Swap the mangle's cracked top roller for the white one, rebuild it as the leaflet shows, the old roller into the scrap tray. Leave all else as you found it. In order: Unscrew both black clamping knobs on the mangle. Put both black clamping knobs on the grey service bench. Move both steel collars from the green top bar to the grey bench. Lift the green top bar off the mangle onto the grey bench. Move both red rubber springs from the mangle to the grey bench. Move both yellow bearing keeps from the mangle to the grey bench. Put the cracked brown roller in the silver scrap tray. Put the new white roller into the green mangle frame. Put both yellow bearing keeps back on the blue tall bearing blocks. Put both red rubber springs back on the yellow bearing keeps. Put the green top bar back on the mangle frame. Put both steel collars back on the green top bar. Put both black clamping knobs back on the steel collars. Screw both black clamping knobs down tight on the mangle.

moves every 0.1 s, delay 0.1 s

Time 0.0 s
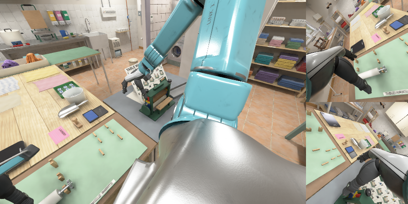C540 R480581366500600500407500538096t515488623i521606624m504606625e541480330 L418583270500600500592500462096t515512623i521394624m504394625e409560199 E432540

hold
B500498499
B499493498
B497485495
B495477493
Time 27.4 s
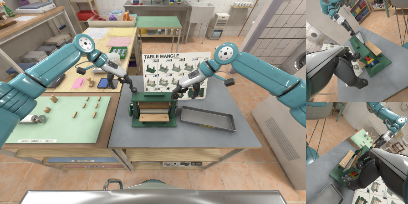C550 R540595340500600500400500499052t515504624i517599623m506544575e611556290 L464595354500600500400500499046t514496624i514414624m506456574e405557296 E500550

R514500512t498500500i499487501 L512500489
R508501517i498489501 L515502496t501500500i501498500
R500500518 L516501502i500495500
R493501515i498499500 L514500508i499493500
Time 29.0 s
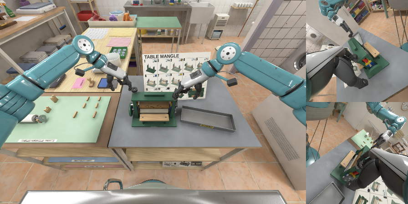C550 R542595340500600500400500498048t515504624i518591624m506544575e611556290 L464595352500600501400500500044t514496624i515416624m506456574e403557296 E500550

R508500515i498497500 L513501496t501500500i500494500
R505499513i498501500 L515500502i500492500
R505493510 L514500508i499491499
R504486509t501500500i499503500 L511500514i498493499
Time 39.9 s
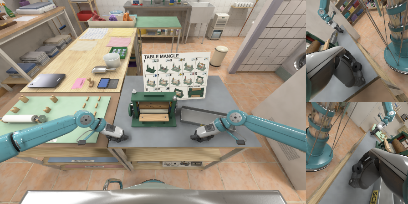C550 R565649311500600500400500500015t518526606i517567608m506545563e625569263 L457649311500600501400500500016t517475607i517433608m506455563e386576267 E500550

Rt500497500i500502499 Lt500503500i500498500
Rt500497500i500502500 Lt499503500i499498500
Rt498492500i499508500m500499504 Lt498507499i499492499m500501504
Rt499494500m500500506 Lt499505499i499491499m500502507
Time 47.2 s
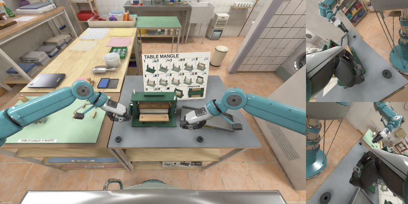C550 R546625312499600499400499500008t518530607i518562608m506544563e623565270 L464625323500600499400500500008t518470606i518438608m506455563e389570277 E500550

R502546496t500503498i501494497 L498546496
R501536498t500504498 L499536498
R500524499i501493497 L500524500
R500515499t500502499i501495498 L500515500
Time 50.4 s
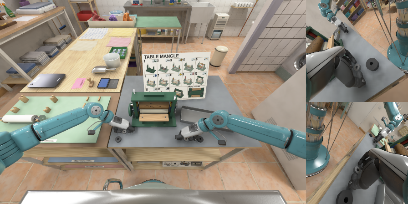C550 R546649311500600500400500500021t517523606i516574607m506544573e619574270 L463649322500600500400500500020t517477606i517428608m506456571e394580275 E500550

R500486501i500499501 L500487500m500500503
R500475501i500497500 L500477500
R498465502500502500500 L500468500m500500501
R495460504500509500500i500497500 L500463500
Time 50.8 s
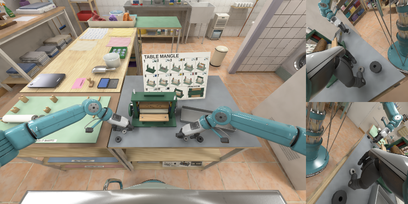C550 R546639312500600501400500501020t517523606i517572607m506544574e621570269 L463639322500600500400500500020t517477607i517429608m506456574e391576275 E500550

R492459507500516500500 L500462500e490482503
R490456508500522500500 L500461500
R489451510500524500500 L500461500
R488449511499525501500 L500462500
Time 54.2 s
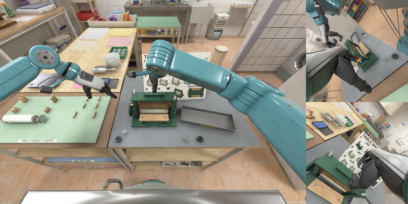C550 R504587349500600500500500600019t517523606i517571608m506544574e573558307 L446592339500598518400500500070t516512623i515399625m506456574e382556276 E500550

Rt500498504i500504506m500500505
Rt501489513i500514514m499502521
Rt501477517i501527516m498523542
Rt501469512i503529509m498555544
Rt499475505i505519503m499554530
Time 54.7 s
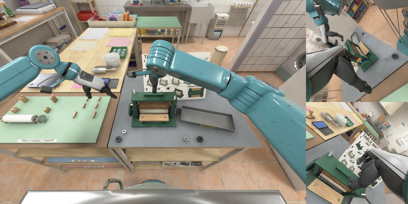C550 R504587349500600500500500600050t518507622i517592624m505553606e573558307 L446592339500598518400500500070t515513623i515399625m506456574e382556276 E500550

Rt497486500i504508500m500538511
Ri502502500m500519500
Rm500509499
hold
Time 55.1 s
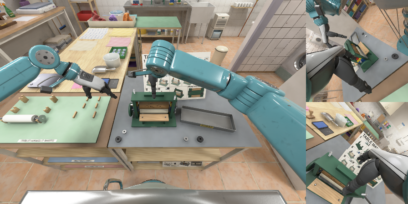C550 R504587349500600500500500600096t515488623i521605624m504603626e573558307 L446592339500598518400500500070t515513623i515399625m506456574e382556276 E500550

R500502500t500510501i500495501m500494500e501498500 Lt500489502i500504500
R500506500t500515501i500489501m500488500e502500500 Lt500483502i500510500
R500512500t500515501i500488501m500488500e502505498 Lt500483501i500509500
R500519500t500512500m500488500e502510497 Lt500488500
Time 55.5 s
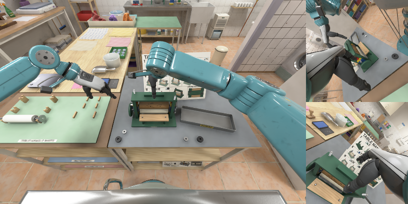C550 R504589349500600500500500600083t515499624i521596627m504597625e573558306 L446592339500598517400500500054t516501625i515407627m506456574e382556276 E500550

R500520500t500513500i500492499m500488500e503510496 Lt500489500i500507499
R500518499t500514500i500491499m500488500e502509497 Lt500487500i500510500
R500512500t500513500i500490500m500488500 Lt500487500i500511500
R500509500t500510500i500488500m500488500 Lt500490500i500511500
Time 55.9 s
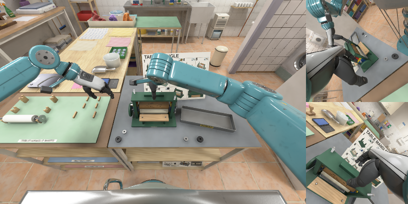C550 R504597349500600500500500600055t515515624i521585625m504583625e574562305 L446592339500598518400500500034t516486625i515417626m506456574e382556276 E500550

R500505500t500507500i500488500m500489500 Lt500502500i500501500
R500502500t500502500i500489500m500495500 Lt500489498i501513498m500500499
Rt500502500i500495500m500496500 Lt500501500i500503500m499500500
Lt500497500i500505500m500500501
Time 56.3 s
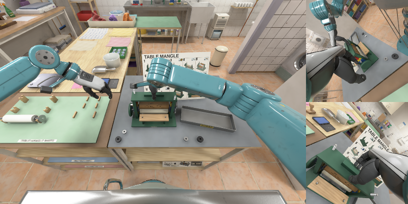C550 R504598349500600500500500600035t515522624i521572625m504572625e574562305 L446592339500598518400500500021t515478624i516427625m506456574e382556276 E500550

Rt501513497i500493498m500494498 Lt501487497i501514497m500500499
Rt500503500i500496500m500496500 Lt500499500i500501500m500500501
Rt500503500i500496500m500495500
Rt499500501i500498501m500497501 Lm500500501
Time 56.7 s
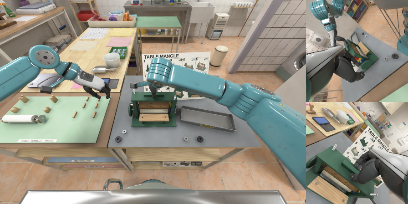C550 R504598349500600500500500600023t516529624i521567625m504567625e574562305 L446592339500598518400500500012t516472623i516434624m506456574e382556276 E500550

Ri500496500m500495500
Rt500503500i500495500m500495500 Lt500502500
Rt500504500i500495500m500495500
Ri500495500m500495500
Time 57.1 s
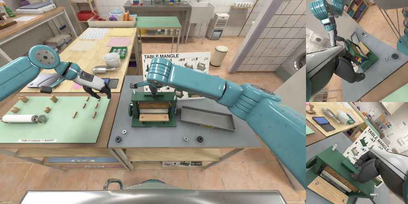C550 R504598349500600500500500600017t515530624i521563625m504561625e574562305 L446592339500598518400500500020t515477624i516429625m506456575e382556276 E500550

Rt500504500i500495500m500497500
Rt500499500m500500499
Rt501508498i500495498m500497498
R500499499t502517494i500490496m500494497
R500494499t502524491i499486494m500491497
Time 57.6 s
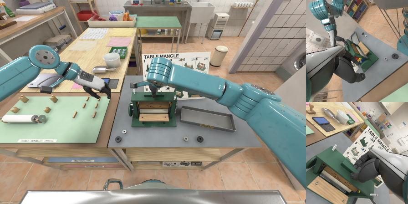C550 R504598349500600500500500600012t515532624i521559626m504560625e574562305 L446592339500598518400500500020t515478624i516429625m506456575e382556276 E500550

R500487500t502522492
R500478500501500501500i499485494
R500472500m501491496
R500472500
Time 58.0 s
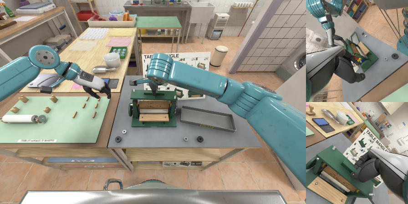C550 R504592349500600500500500600011t515533624i521558625m504559626e574559306 L446592338500598517400500500020t515478624i516429625m506456575e382556276 E500550

R500475499
R500481491
R500487480
R500495464e505494501
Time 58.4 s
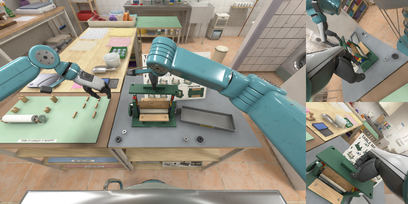C550 R504583346500600501500499600011t515533624i521558625m505559625e573556307 L446592338500598517400500500020t515478624i516429625m506456575e382556276 E500550

R500501452e508486502
R500505447e506480503
R500510448e501478503
R500523457e499482503
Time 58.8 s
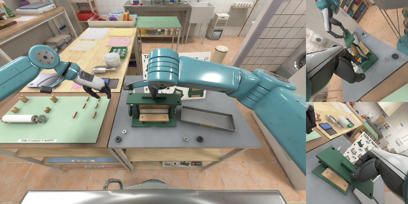C550 R504584327499600501500499600011t515533624i521558625m505559625e576550308 L446592339500598518400500500020t515478624i516429625m506456575e382556276 E500550

R500537468e495487502
R500548480e495499501
R500551489e496515498
R500553492e497526496
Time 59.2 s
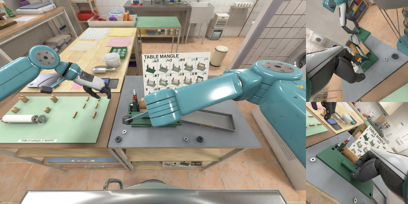C550 R504601315500600501500499600011t515533624i521558625m505559625e574550308 L446592339500598517400500500020t515478624i516429625m506456575e382556276 E500550

R500552492e496529494
R500551493e495529493
R500548495e497531490
R500539497
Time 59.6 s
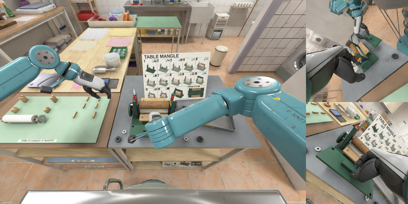C550 R504624312500600501500499600011t515533624i521558625m505559625e573563305 L446592338500598518400500500020t515478624i516429625m506456575e382556276 E500550

R500528498500500500500
R500517499
R500509500
R500503500
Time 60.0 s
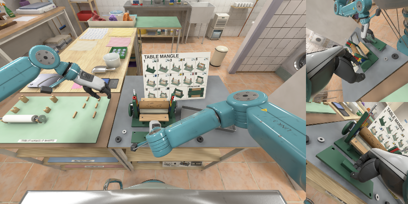C550 R504635311500600500500500600011t515533624i521558625m505559625e572568303 L446592339500598518400500500020t515478624i516429625m506456575e382556276 E500550

hold
hold
hold
hold
R500502500500500499500
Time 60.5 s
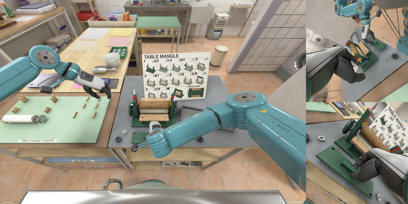C550 R504636311500600500500500600011t515533624i521558625m505559625e572569303 L446592339500598517400500500020t515478624i516429625m506456575e382556276 E500550

R500506500501500497500
R500509500501500497500
R500509500501500498500
R500507500500500499500
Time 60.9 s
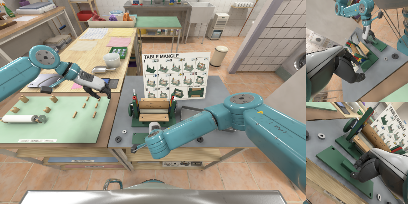C550 R504639311503600501500499600011t515533624i521558625m505559625e570570302 L446592339500598517400500500020t515478624i516429625m506456575e382556276 E500550

R500504500t503522491i499486494
hold
hold
R500499500
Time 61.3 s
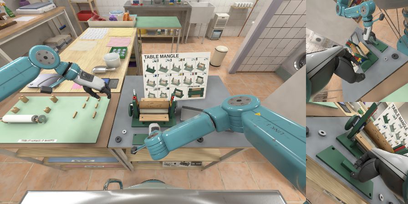C550 R504641311504600501500499600010t516533624i521558625m505559625e570571302 L446592339500598518400500500020t515478624i516429625m506456575e382556276 E500550

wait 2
R500500500t501511497i499493498m500496499
Rt499500500i500500501m500499500
Rt500499500i500501500m500501500
Rt500499500i500501500m500502500
Rt500499499i500502499m500502499
Rt500498500i500503500m500503500
Rt500492500i500509500m500509500
Rt500493500m500508500
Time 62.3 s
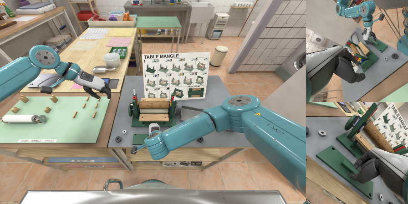C550 R504641312504600501500499600017t515530624i521562625m505562625e570571302 L446592339500598518400500500020t515478624i516429625m506456575e382556276 E500550

Rt500496500
hold
R500497500 L500499500
R500491500 L500497500
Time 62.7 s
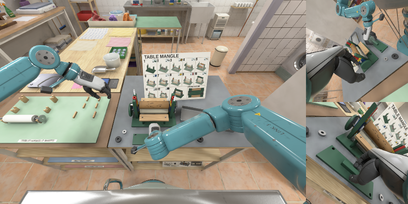C550 R504641312504600501500499600030t515524624i521569625m505569625e570571302 L446592339500598518400500500020t515478624i516429625m506456575e382556276 E500550

R500480500e500488506 L501494500
R500468501 L501491500
R502462503500495499500 L505491502
R504462506501485498500 L512494504
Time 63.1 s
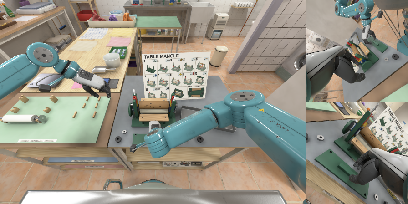C550 R504631312504600501499499600030t515524624i521569625m505569625e572564304 L447589339500598518400500500020t515478624i516429625m506456575e383555277 E500550

R506461508501477498500e524462507 L519498506
R507457510501474498500e530455505 L524500507
R508454511501472498500e533453500 L526501507
R508454512502471498500e535456494 L526501508
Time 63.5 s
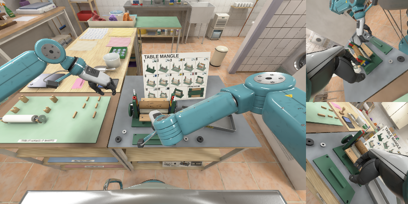C550 R507613316506600505467497594030t515524624i521569625m505569625e584547306 L455588341500598517400500500020t515478624i516429625m506456575e388556284 E500550

R508454512502472498500e535457490 L527501508
R508455512501472498500 L527501508
R510461514501472498500 L526502508
R513469519501472498500 L524501507
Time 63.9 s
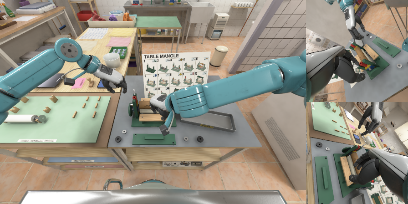C550 R510594321506599510431497572030t515524624i521569625m505569625e598530301 L466589344500598517400500500020t515478624i516429625m506456575e396557290 E500550

R517481525501473498500 L521501506
R521493531501474498500 L518501505
R524501535501474498500 L514501505
R525504536502475498500 L511500504500501499500
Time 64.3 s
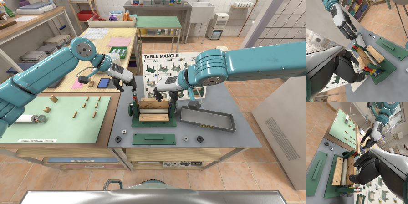C550 R518587332504599514408498540030t515524624i521569625m505569625e606525295 L475589347500598517400500500020t515478624i516429625m506456575e402558295 E500550

R523505534502476498500 L509500503
R519505528502479498500 L507501502
R515504521501483499500 L505501501
R510503514501489500500 L503500501
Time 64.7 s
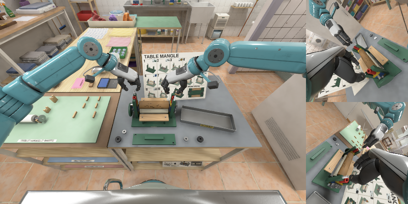C550 R527589345501599517400500509030t515524624i521569625m505569625e607532296 L479589348501599517400501501020t515478624i516429625m506456575e404558296 E500550

R505502508501493500500 L502500501
R502501503
L501500500
hold
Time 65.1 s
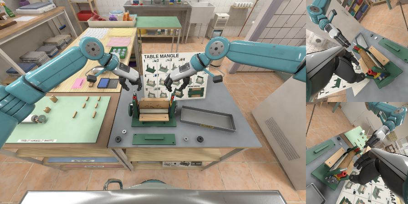C550 R529590348500598517400500500030t515524624i521569625m505569625e606534296 L480589348501599517400501500020t515478624i516429625m506456575e405558296 E500550

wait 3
Rt500495501i500506501m500495497
Rt500484502i498519502m500483485
Rt500472501i496530500m501475467
Rt500469498i495529497m502481458
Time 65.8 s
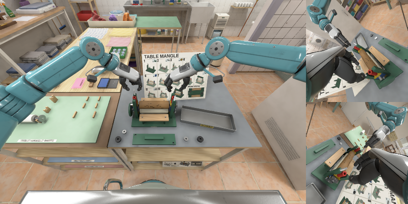C550 R529590348500598518400500500039t515515626i520581628m504558616e606534296 L480589348501598517400501500020t515478624i516429625m506456575e405558296 E500550

Ri496518496
Rt500488497m501499482
Rm500500492
hold
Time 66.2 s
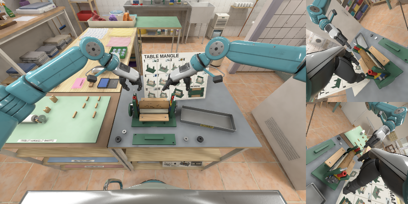C550 R529590348500598518400500500070t515489623i516603625m506544577e606534296 L480589348501598517400501500020t515478624i516429625m506456575e405558296 E500550

hold
R500505500t500511502i500493501 L500506500e499498499
R500512501t500517502i500488501 L500512500500500501500e499501498
R500522501t500516501i500488500 L500521500
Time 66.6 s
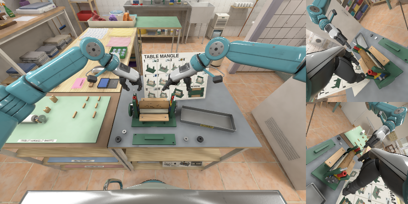C550 R529591348500598518400500500064t515493624i515599626m506544574e606535296 L480591349500598517400500500020t515478624i516429625m506456575e405558296 E500550

R500528501t500512500 L500528500
R500526500t500511500i500493499e496509503 L500526500
R500520500t500513500i500489500 L500520500
R500514500t500513500i500487500 L500514500
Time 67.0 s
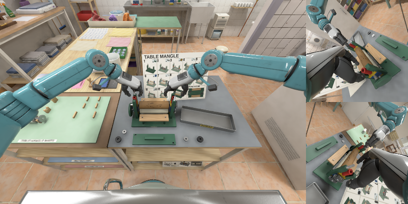C550 R529602349500598517400500500041t515510625i515587625m506544574e605539297 L480602349500599517400500501020t515478624i516429625m506456575e405563295 E500550

R500509500t500510500i500488500 L500509500
R500504500t500503500i500495500
Rt502519496i502480496m500500497
Rt500501500i499497500m500499500
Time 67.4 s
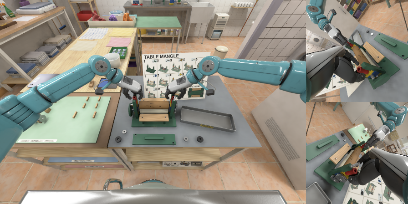C550 R529605349500598518400500500024t515520625i516574625m506544574e605541297 L480605349500599517400500500020t515478624i516429625m506456575e405564294 E500550

Rt500508498i500491498m500500499
Rt499493502i499507502m500500502
Rt499501501i499498501 Lt500496500i499504500
Rt500501501m500500501
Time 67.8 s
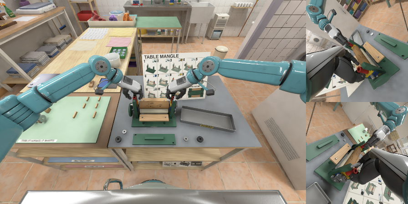C550 R529605349500598517400500500014t515526624i516568625m506543574e605541297 L480605349500598517400500500020t515478624i516429625m506456575e405564294 E500550

Rt500505500i500496500 Lt500496500i500505500
Rt500506500i500494500 Lt500496500i500505500
Rt500505500i501494500 Li500505500
Rt500504500 Lt500497500i500505500
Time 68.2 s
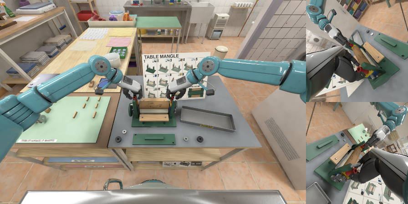C550 R529605349500598517400500500008t515530625i515563626m506543574e605541297 L480605349500598517400500500012t515473624i515435626m506456575e405564294 E500550

Rt500502499i500498499 Lt500497500i501505500
Rt501506498i501494498m500500499 Lt500497500i501505500
Rt501509497i501491497m500500497 Lt500496500i501506500
Rt501511497i502490497 Lt500498500i500504499m500500499
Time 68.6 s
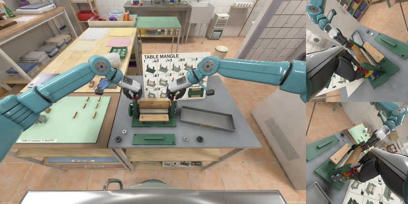C550 R529605349500598517400500500006t515531624i516562625m506544574e605541297 L480605349500598517400500500008t516471624i516439626m506456575e405564294 E500550

Rm500500497 Lt500494498i500507497m500500497
Rt500508498i501492498m500500497 Lt500490497i501509496
Rt500505499i500495499m500500497 Lt501489497m500500497
Rt501505499m500500497 Lt501488497i502510497m500500497
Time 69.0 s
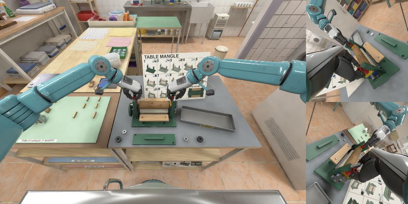C550 R529605349500598517400500500005t515532624i516561625m506544570e605541297 L480605349500598517400500500007t515470624i516441625m506456572e405564294 E500550

R500497500m500500497 L500497500t501490498i501508498m500500497
R500491500m500500497 L500491500t501494499i501505499m500500497
R500481500 L500482500t501496499i500504499m500500497
R500472500 L500473500m500500497
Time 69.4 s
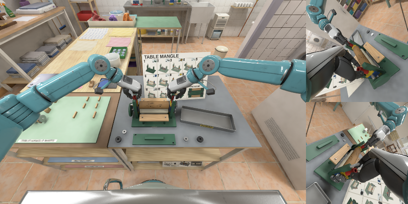C550 R529603349500598517400500500006t515532624i515561626m507544567e605539297 L480602349500598517400500501007t515470624i516440626m506456569e405563295 E500550

R500469500 L500470500
R500473500 L500473500
R503479501 L497479498
R510484501e505490496 L492484495
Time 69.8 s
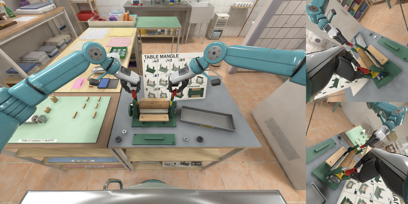C550 R529591349500598518400500500006t515532624i515561626m507544566e606534296 L479591348500598517400500500007t516470624i516440626m506456566e404558296 E500550

R523492500 L482490488
R538501498 L470498479
R542514492 L462508474
R534527483 L461516473t500494498i501506498e463501466
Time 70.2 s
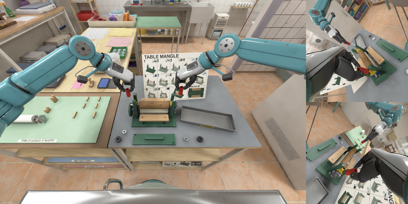C550 R541589348500598518400500500006t515532624i515561626m507544566e614535290 L470588342500598518400500500007t516470624i516440626m506456566e394558288 E500550

R521536475 L467528478t500493498i501507498
R510541470499500499500e515512483 L478540485t500492498i501508498m500499498
R503542468e511509487 L488548491t501493498i501506498
R500543468 L492552495t501495499i501504499m500500499
